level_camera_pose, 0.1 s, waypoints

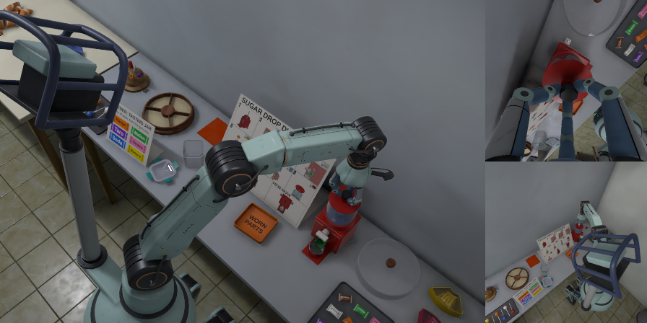R 311 1071 688, 0 100 -2, -69 -1 -72, 22, tips 0 -17 145, 21 9 147, -13 10 146. Base. Camera 1324, 1 80 60, 100 -1 0
R578768422500600498431499428022t500500500i500500500m500500500 B500500500

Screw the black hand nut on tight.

R578767422500600498416499445018t501527483i461482472m532480473
